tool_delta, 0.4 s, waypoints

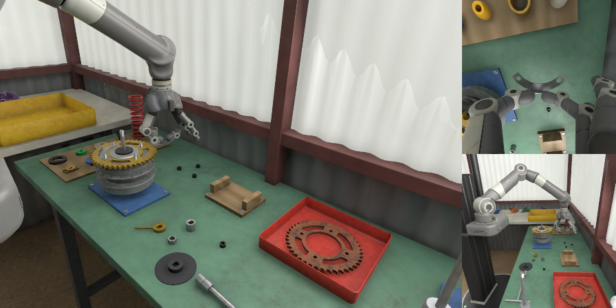R -200 410 927, 1 100 0, 81 -1 59, 10, tips 0 -19 158, 30 105 171, 0 14 160, -30 104 172. Base. Camera 1243, 2 44 90, 100 -5 0

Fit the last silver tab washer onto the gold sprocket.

R452458426501500462490t500507496i500491505m500488494r500491504 B500500500
